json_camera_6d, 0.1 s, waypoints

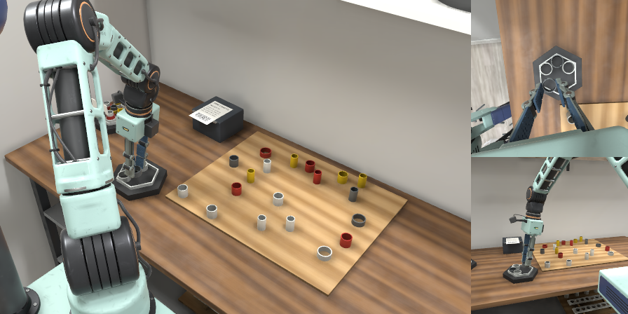R -260 21 1333, -17 73 66, 48 -53 70, 33. Base. Camera 907, 1 -80 -60
{"arm": {"position": [-0.260, 0.021, 1.333], "rotation": [-0.862, -0.437, 0.258, 0.477, -0.526, 0.704], "gripper": 0.033}, "base": [0.000, 0.000, 0.000]}

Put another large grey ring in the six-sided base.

{"arm": {"position": [-0.264, 0.027, 1.338], "rotation": [-0.862, -0.438, 0.254, 0.476, -0.529, 0.703], "gripper": 0.028}, "base": [0.000, 0.000, 0.000]}
